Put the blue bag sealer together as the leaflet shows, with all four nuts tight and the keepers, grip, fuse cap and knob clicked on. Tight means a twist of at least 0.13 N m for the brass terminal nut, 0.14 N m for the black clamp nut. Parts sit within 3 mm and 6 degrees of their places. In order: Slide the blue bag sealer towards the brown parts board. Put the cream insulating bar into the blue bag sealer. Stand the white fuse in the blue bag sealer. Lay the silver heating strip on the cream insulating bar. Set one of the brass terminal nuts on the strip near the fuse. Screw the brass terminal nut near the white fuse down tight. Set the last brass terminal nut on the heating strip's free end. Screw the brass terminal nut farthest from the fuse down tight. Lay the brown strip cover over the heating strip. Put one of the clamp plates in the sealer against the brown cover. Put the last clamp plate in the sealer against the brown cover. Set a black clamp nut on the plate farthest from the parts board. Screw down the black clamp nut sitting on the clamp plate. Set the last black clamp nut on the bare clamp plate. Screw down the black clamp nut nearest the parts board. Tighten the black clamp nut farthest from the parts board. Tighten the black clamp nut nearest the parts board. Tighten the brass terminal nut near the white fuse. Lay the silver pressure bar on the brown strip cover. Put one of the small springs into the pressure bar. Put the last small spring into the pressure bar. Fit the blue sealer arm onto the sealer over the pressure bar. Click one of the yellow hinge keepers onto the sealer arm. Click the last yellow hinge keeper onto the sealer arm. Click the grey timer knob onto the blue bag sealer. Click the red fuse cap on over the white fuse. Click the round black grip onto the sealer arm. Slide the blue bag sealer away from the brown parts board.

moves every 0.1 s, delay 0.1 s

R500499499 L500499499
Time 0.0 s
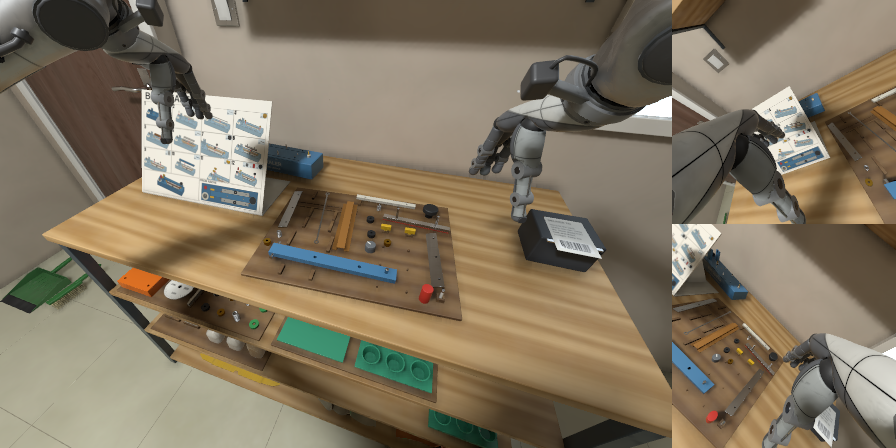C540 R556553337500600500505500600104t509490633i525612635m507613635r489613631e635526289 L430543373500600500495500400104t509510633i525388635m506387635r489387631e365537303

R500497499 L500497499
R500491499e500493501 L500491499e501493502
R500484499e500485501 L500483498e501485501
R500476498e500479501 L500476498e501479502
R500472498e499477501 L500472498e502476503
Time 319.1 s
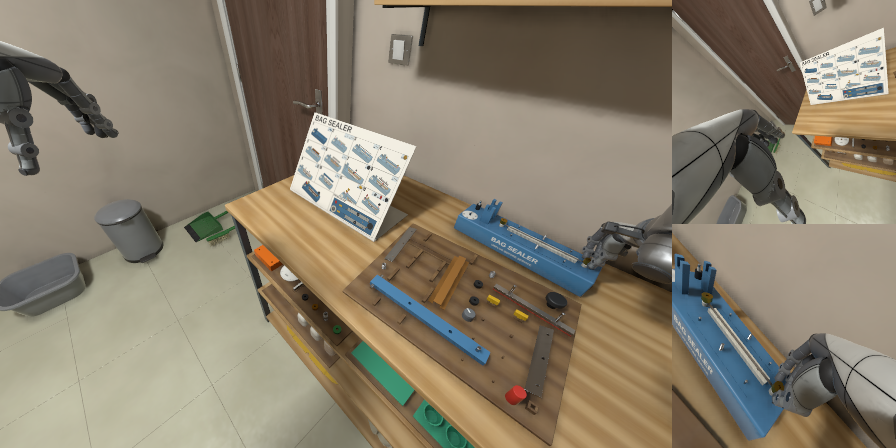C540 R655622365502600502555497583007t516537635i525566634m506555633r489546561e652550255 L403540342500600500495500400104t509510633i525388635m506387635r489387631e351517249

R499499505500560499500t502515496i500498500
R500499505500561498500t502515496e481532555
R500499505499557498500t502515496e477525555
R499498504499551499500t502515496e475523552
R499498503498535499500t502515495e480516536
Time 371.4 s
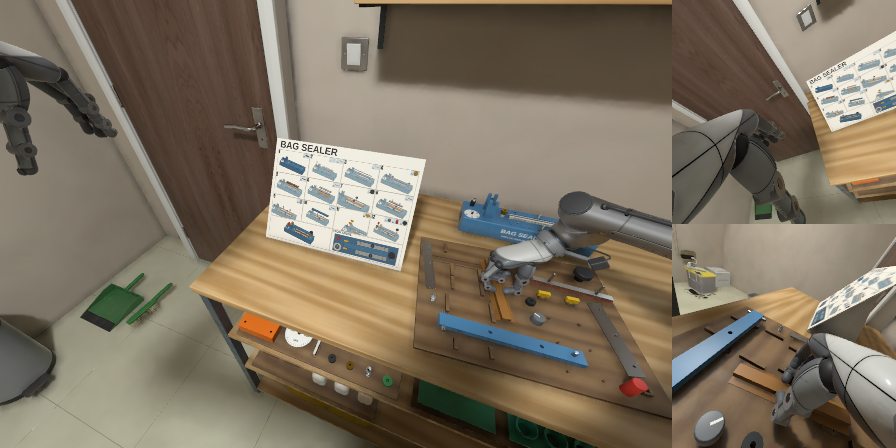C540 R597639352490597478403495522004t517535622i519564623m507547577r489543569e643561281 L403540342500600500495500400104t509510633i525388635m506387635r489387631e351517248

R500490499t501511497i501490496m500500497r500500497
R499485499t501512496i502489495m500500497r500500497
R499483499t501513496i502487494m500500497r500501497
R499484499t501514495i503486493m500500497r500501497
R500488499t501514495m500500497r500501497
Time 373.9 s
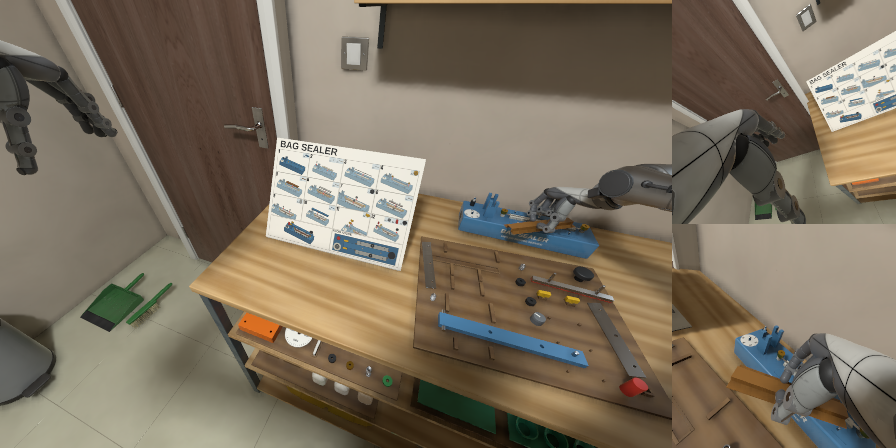C540 R633616393476597503502498600004t517536622i520564624m507548567r489546560e643545281 L403539342500600500495500400104t509510633i525388635m506387635r489387631e351517248

R526502530501531498500
R519506522501522498500
R511509512501513498500
R505506504501506499500
hold
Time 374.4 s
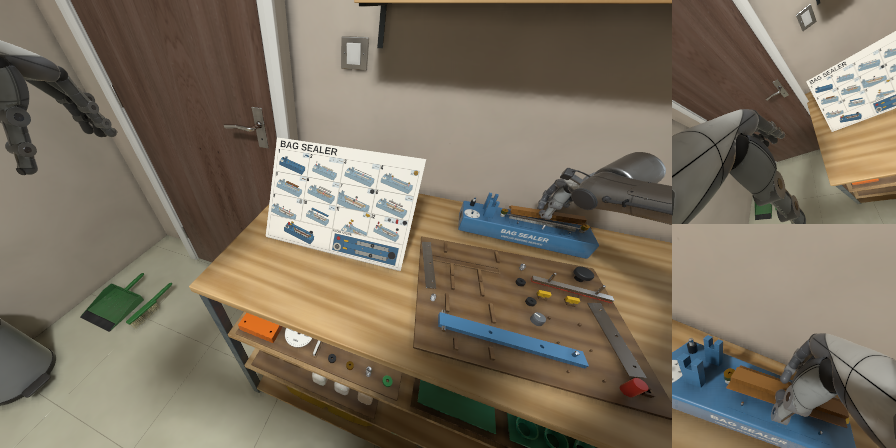C540 R645618407481597513546497589004t517536622i520564624m507548567r489546560e638549290 L403539342500600500495500400104t509510633i525388635m506387635r489387631e351517248

R500499499501501499500
hold
hold
R499503500501500500500
R499506500
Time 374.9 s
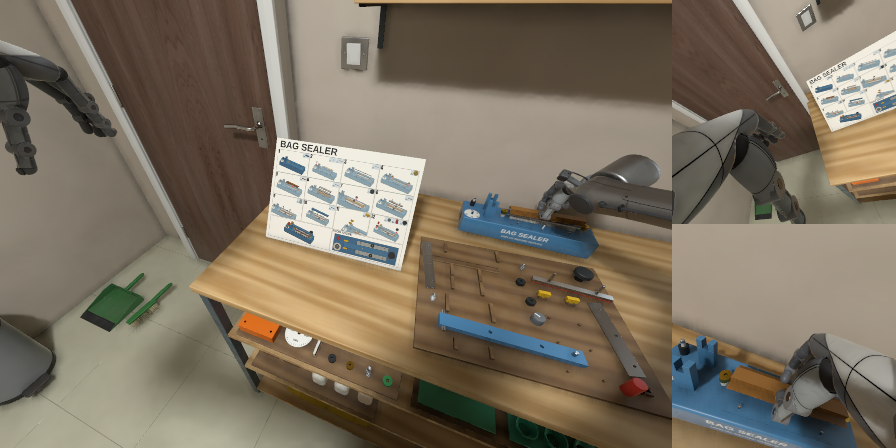C540 R645618407482597514548496588004t517536622i520564624m507548567r489546560e638549290 L403539342500600500495500400104t509510633i525388635m506387635r489387631e351517248

R499507500501500501500
R499507499
R499508499
R499508499
R500507499
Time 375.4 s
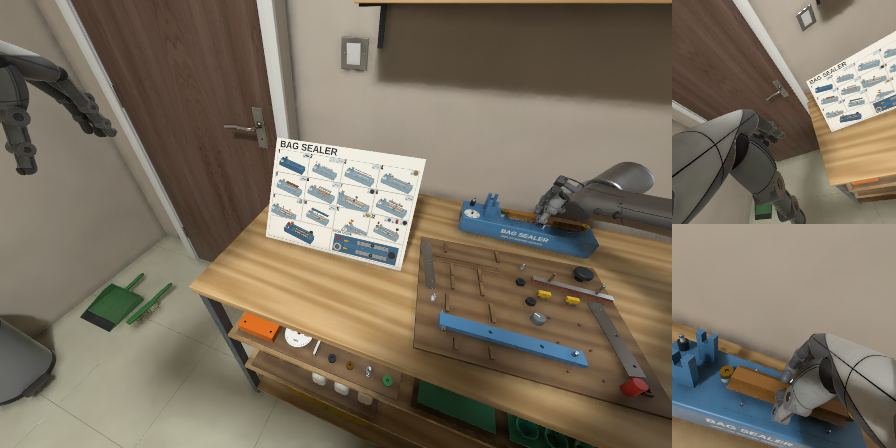C540 R645623407481597515548496588004t517536622i520564624m507548567r489546560e638552291 L403539342500600500495500400104t509510633i525388635m506387635r489387631e351517248

R500508499
hold
R500506499
hold
hold
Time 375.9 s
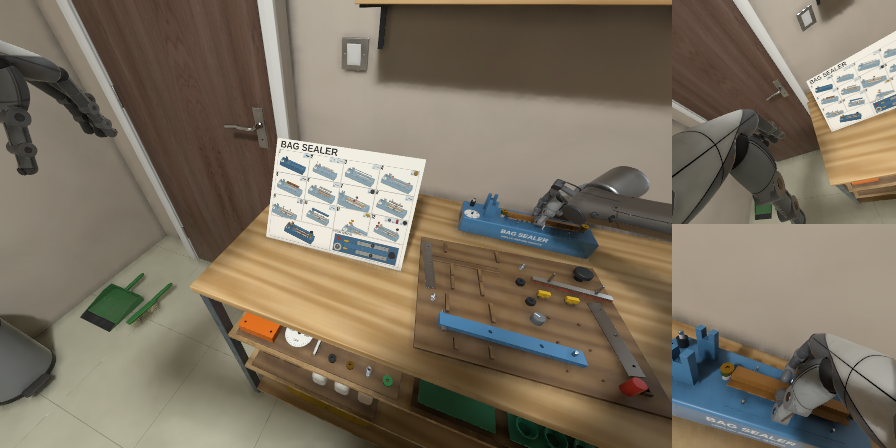C540 R645624408481597515548495588004t518537621i520565625m507548567r489546560e638553292 L403540342500600500495500400104t509510633i525388635m506387635r489387631e351517249

R500500498
R501495498
R501490498e500492500
R501487498
R500489498
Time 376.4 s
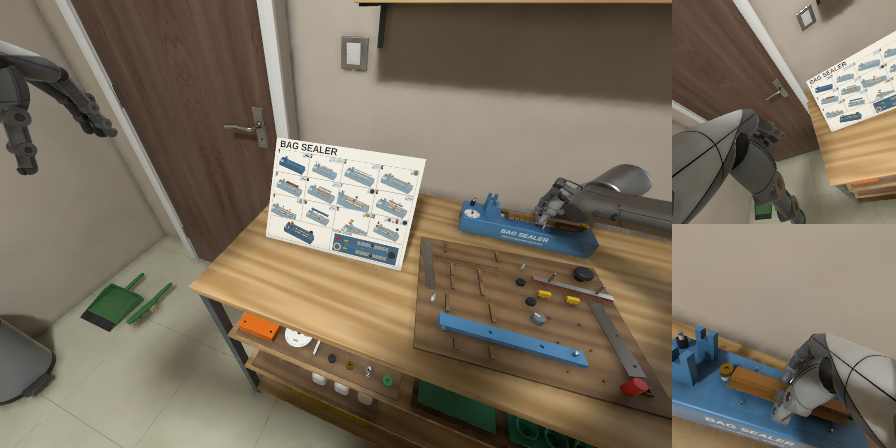C541 R645623407481597515548496588004t517537622i520565625m507548567r489546560e638551290 L403540342500600500495500400104t509510633i525388635m506387635r489387631e350517247

hold
hold
hold
hold
R499497498503499499500
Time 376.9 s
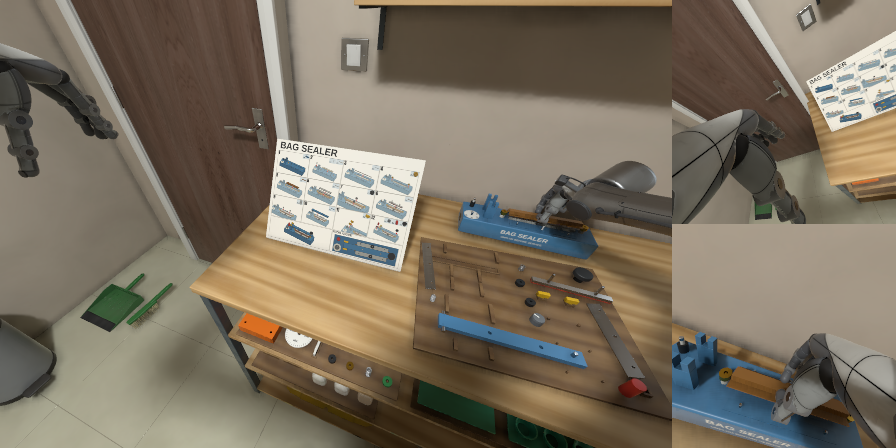C540 R645622407481597515548496588004t517537622i520565625m507548567r489546560e638551290 L403540342500600500495500400104t509510633i525388635m506387635r489387631e351517248

R499495498505499499500
R499496498
R499497499502500500500
R499499499
hold
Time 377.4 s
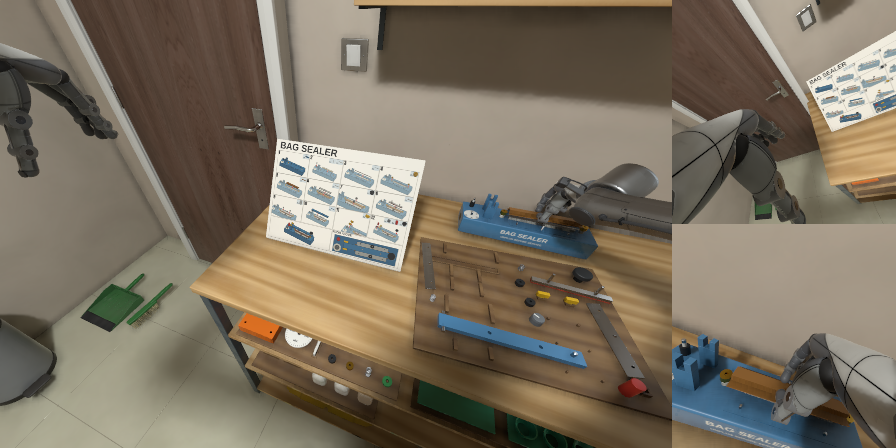C540 R645620407482596519547491588004t517537622i520565625m507548567r489546560e639551288 L403540342500600500495500400104t509510633i525388635m506387635r489387631e351517248

hold
R500500498503499501500
R500501498505498501500
R501505497504498501500
R500507498
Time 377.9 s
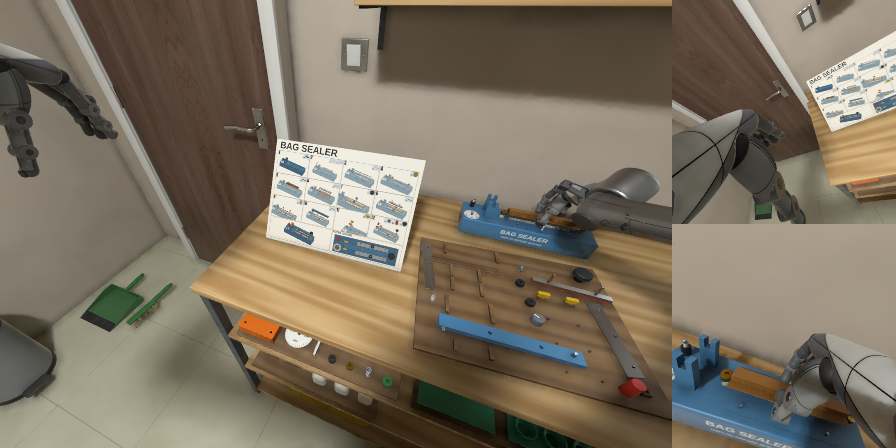C540 R645621407481595523546488588004t517537622i520565625m507548567r489546560e640553287 L403540342500600500495500400104t509510633i525388635m506387635r489387631e351517248

R499509499
R499508500t504513496
R499508499t504513496
R499506499t504513496i502485492
R500505499t504513495
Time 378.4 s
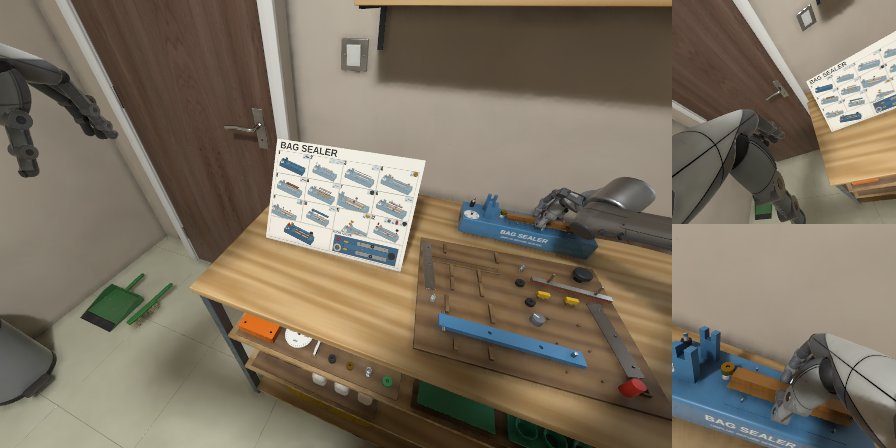C540 R645625407480595524545487588004t517536622i520565625m507548567r489546560e640556287 L403540342500600500495500400104t509510633i525388635m506387635r489387631e351517248

Rt504514494
Rt504514495
Rt504514495
Rt503510496i500489494
Rt501504499i500496498
Rt500499500i501500500
Ri501501500
Rt500499500
Rt500499500i500502500
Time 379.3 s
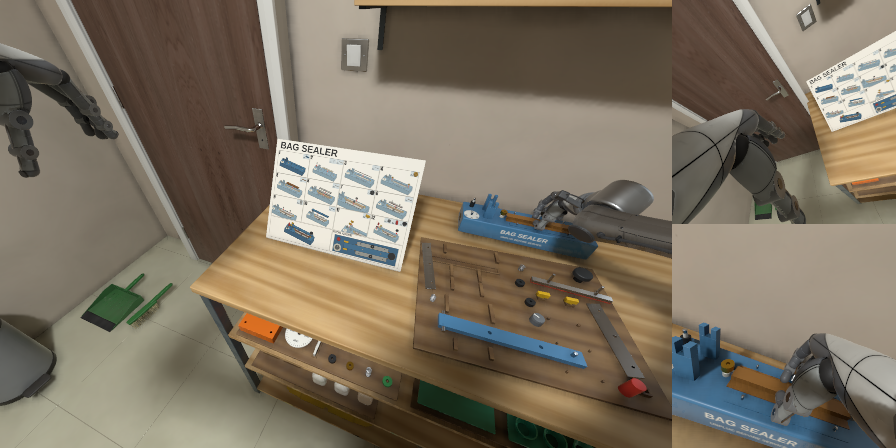C540 R645626407480595524545487588005t517535623i520565623m507548567r489546560e640556287 L403540342500600500495500400104t509510633i525388635m506387635r489387631e351517248

R499500499t500497500i500504501
Rt499493500i499508501m500499504r500499503
Rt499495500i498508500m500499506r500498506
Rt500498500i498503500m500500506r500497507
Rm500500507r500499506
